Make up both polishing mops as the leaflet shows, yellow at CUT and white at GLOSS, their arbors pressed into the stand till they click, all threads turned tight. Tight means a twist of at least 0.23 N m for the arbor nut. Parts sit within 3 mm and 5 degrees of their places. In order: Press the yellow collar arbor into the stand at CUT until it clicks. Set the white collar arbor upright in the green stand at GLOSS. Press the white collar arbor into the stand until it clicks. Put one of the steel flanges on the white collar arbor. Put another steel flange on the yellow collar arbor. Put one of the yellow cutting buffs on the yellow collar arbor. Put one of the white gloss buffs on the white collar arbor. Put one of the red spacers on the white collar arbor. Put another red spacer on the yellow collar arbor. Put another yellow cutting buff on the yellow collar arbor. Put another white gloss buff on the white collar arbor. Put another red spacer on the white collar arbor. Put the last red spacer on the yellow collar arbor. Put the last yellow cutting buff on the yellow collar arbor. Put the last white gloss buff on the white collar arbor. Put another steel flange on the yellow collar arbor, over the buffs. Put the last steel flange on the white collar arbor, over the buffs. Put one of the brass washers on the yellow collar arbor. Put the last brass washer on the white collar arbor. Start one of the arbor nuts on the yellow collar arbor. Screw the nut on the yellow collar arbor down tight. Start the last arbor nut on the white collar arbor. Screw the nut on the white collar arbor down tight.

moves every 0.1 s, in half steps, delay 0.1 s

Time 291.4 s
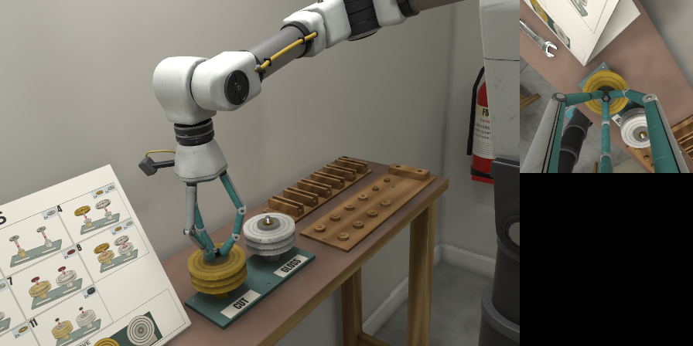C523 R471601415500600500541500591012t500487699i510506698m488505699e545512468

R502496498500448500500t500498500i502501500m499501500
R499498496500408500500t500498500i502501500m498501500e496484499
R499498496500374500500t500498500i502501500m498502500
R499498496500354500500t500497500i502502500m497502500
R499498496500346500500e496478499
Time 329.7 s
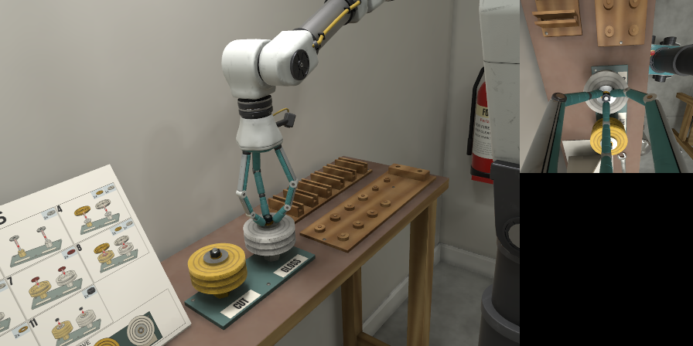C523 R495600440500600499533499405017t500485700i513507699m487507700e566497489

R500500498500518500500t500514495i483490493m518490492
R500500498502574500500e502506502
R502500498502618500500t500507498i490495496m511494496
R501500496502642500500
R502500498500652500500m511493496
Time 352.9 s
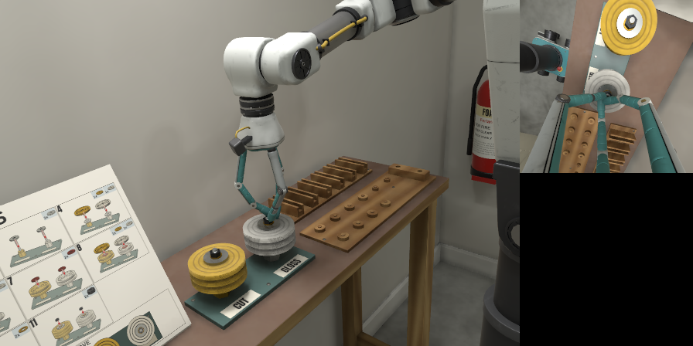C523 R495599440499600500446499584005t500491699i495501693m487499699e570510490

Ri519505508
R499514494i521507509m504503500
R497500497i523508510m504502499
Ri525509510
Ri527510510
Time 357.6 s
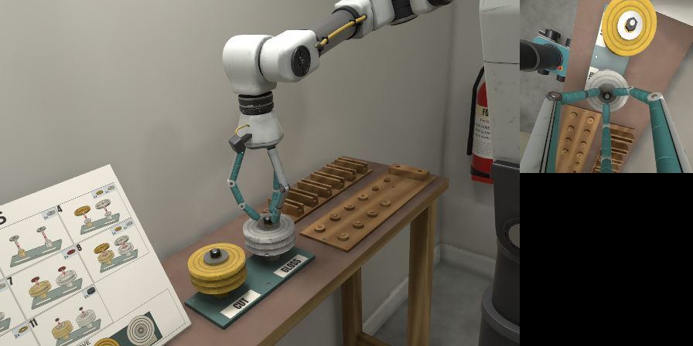C523 R495598440499600500439500580028t500480699i517510699m483510699e570510490

R500506498502354500500t500509498i489494497m511494496
R500508498502350500500t500495502i506503503m494504502
R500508498502360500500t500496502
R502510498500400500500m491506504e496488499
R499510496t500502501i498499501m498501503
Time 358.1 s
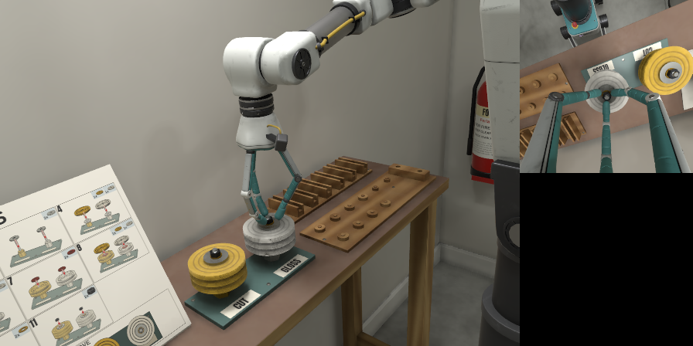C523 R495600440499600500400499491026t500481699i517509699m484510699e569506490

R499506496500478500500t500509500i494497500m507495501
Rt500506500i495498500m505497500
Rt500506500i495497500m506497500
Rt500508497i491495496m510495496
Rt500524490i471483486m530483485
Rt500536481i456474472m545474471
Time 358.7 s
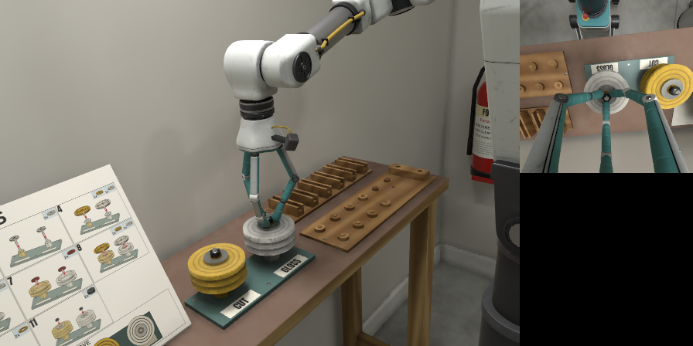C523 R495600440499600500402499481013t500488699i511507699m489507700e568505490

Rt500536482i456474472m545474472
Rt500537481i453473469m548472469
Rt500538480i451472467m549471467
Rt500539480i451471467
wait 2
R499498496500506498500m549470467
R499498496500510498500
R499500496500516500500
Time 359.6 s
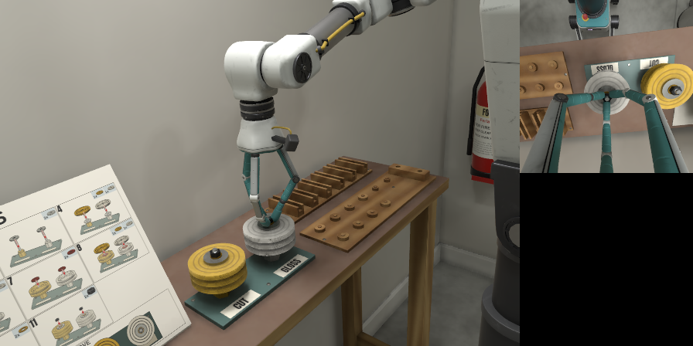C523 R495601440499600500401499483010t500490698i510506699m490507699e568505490

R499500496500518500500
R499500496500518500500
R499498496500518500500i450473467
R499498496500518500500
R499498496500518500500
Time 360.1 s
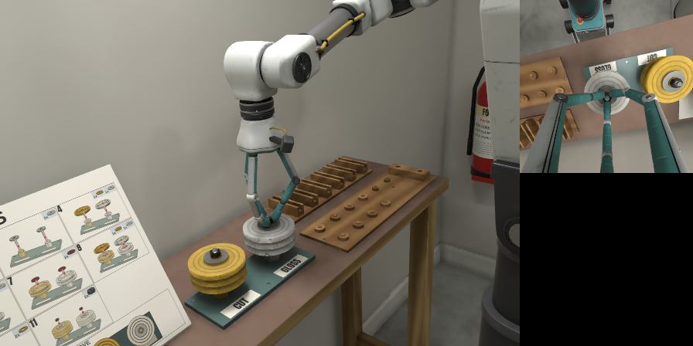C523 R495601440499600500400499496010t500490698i511505699m491508699e569506490

R499500496500518500500t500538480i449475467m547467467
R499500494500518500500
R499500494500520500500
R499498494500520500500i447477467m545465467
R499498494500520498500
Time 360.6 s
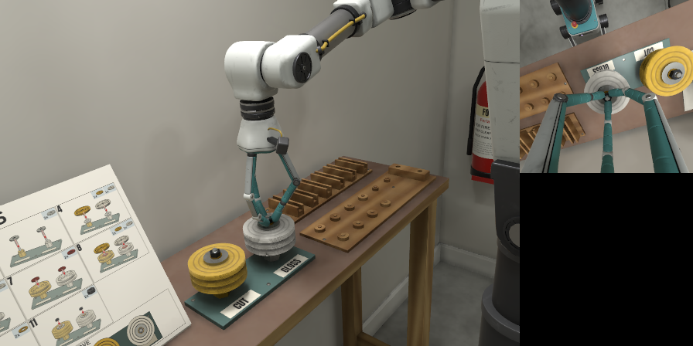C523 R495601440499600500400499508010t500490698i512503699m493509699e569507490

R499498494502518498500
R499500494502518500500i446479466m543463467
R499500494502518500500
R499498494500520500500i445481466m542462467
R499498494500520500500
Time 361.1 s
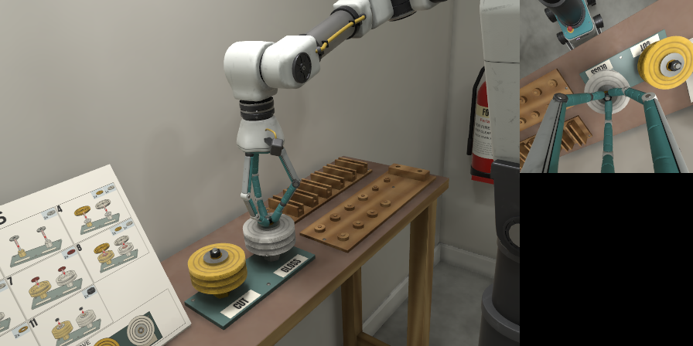C523 R495601440499600500402499520010t500490698i513503699m493509698e569508490

R499498494500520500500i444482466m541460467
R499498494500518500500
R499498494500518500500t501538481i443484466m540459467
R499498494500518500500
R499498494502516500500t501538481i442485466m539457467
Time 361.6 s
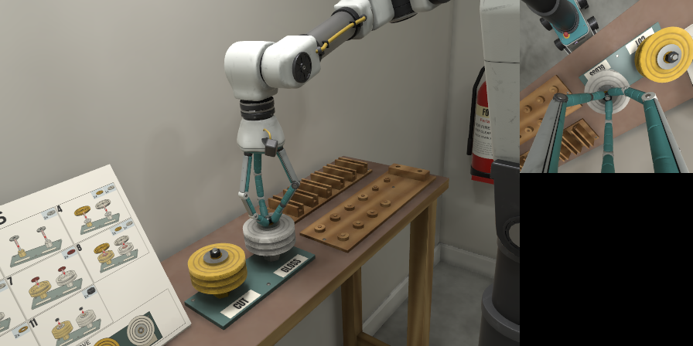C523 R495601440499600500405499532010t500490698i513502699m494510698e569509490

R499498494502514500500t501538480i441486465
Rt501538480i441487465m538456466
R499498494500508500500t501538481m538455466
R497498495500508500500t501538481i440488465e500498500
R497498495500508500500t501538481m538454466e500498500
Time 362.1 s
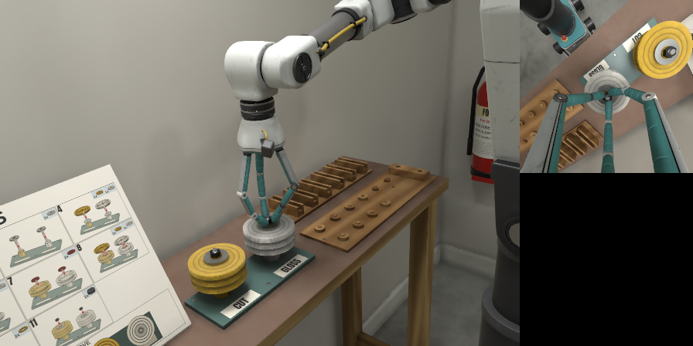C523 R495601440499600500407499537010t500490698i513502699m493509698e569509490

R497498495500508500500t502538481i440489465e500498500
R499498494500508500500t502538481m537453466e500500500
R499498494500508500500t502538481i439490465
R499498494500508500500t502538481m537452466
R497498495500508500500t502538481i439491465m537451465
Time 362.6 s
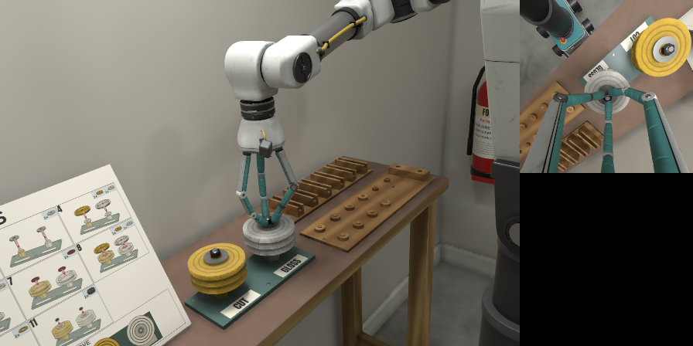C523 R495601440499600500409499541010t500490698i513503699m493509699e569508490

R497498495500510500500t502538481m536451465
R497498495500512500500t502538481i439492465m536450465
R497498495500516500500t502538481
R497498495500518500500t502538481
R497498495500520500500t502538481
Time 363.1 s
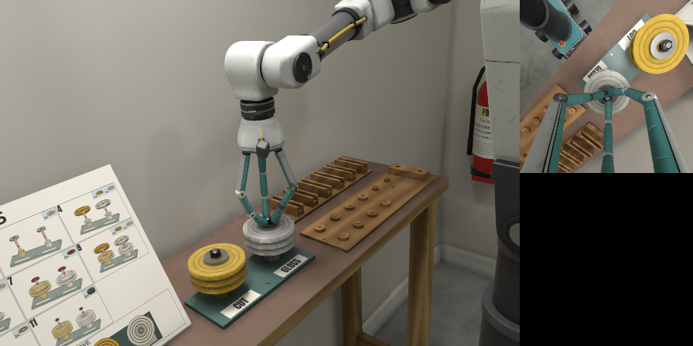C523 R495601440499600500412499547010t500490698i513502699m493509699e569509490

R497498495500520500500t502538481
R497498495500520500500t502538481i438493464
R497498495500518500500t502538481
R497498495500514500500t502538481
R497498495500512500500t503538481
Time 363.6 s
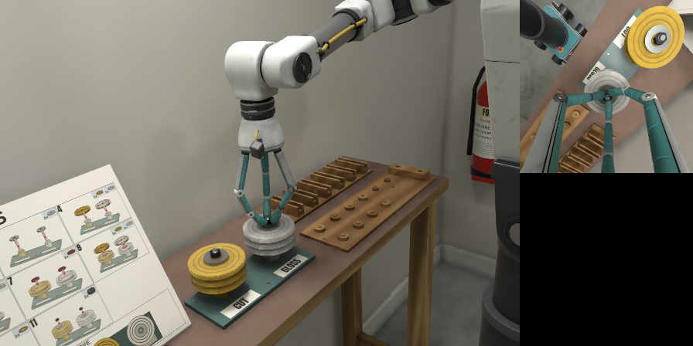C523 R495601440499600500418500557010t500490698i513502698m494510698e570510490

Rt503538481i437493464
R497498495500508500500t503538481
R497498495502508500500t503538481
R497498495502510500500t503538481
R499498496500500500500t503538481
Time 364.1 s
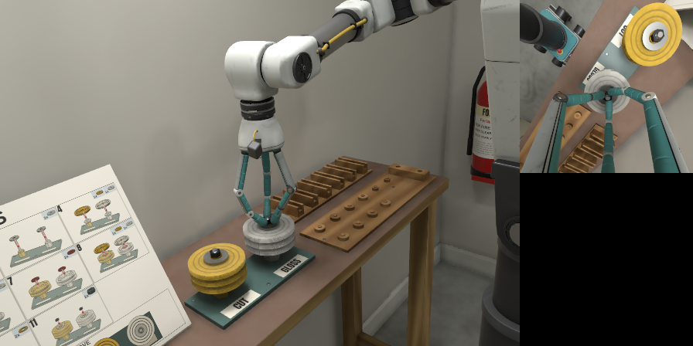C523 R495601440499600500420499560011t500490698i513502699m494510698e570510490

Rt503537481
Rt503537481i437493464
Rt503537482
Rt503537482
Rt502532485i444486468m537459469
Rt501514495i478493492m516485492
R499496496t500499500i500500501m500500501
R499494496t500499500i501501500m499500500
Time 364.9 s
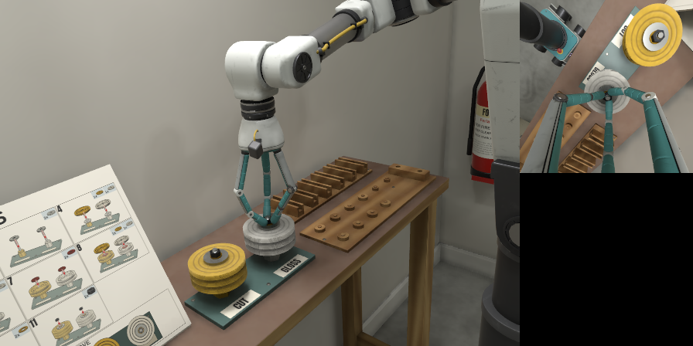C523 R495601440499600500419500559012t500490698i514501699m494511699e570510490

R499492496t500499500i501502500m498500500
R499482496t500499499i501502499m498500499
R501468496t500500499i500501499m499499499
R513444485t500493500i504504500m492501500
R530422471t500486502i509508501m486503501
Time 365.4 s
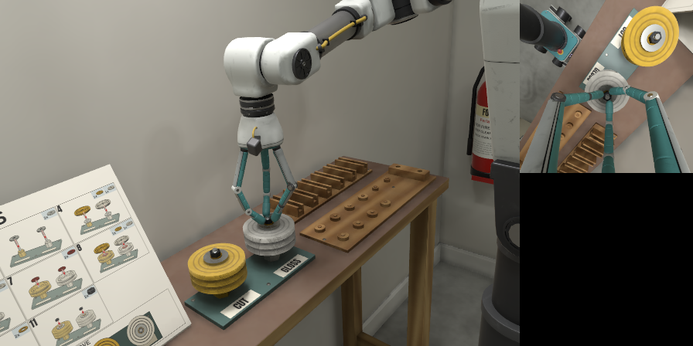C523 R495598440499600500420500559017t500487698i516504699m491512699e570509491

R551410452t500484502i511510501m484505501
R565410436t500489501i508508500m489503500e513448511
R562424439e508458506
R548440450i501502500e508464506
R528462471
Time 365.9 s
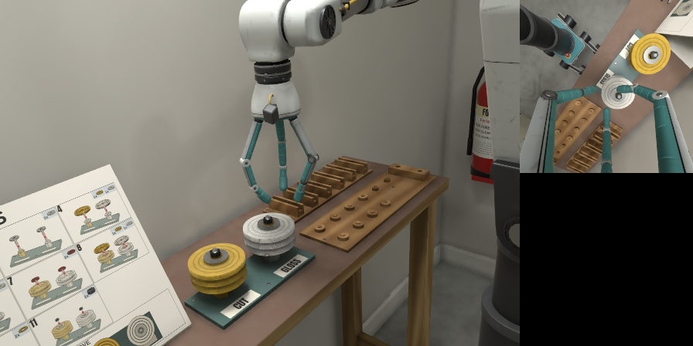C523 R504583431499600500420499559049t500469700i527515699m474516699e572501493

R515480484
hold
R501496496
hold
hold
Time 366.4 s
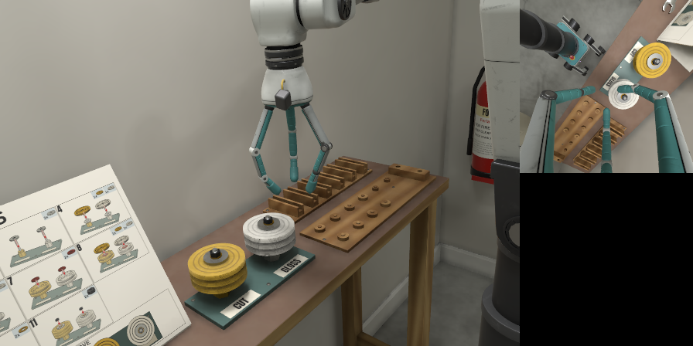C523 R508578428499600500420499560050t500469700i528515699m473516699e572498493

hold
hold
hold
hold
hold
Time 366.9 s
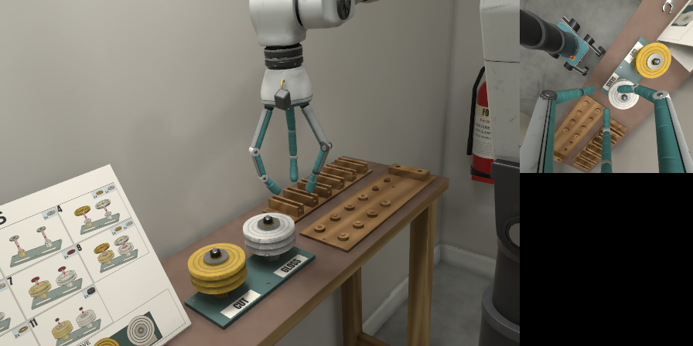C523 R508578428499600500420500560050t500469700i528515699m473516699e572498493

hold
hold
hold
hold
hold
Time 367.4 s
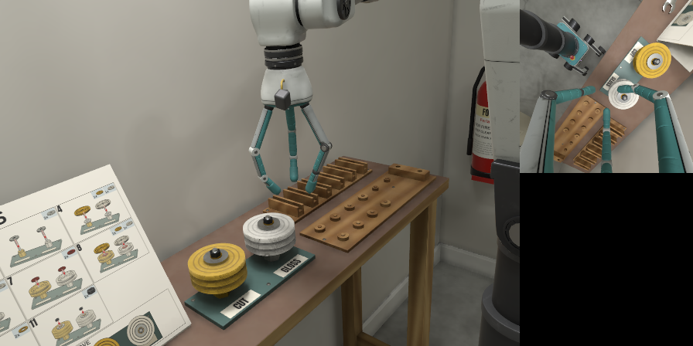C523 R508578428499600500420500560050t500469700i528515699m473516699e572498493

done
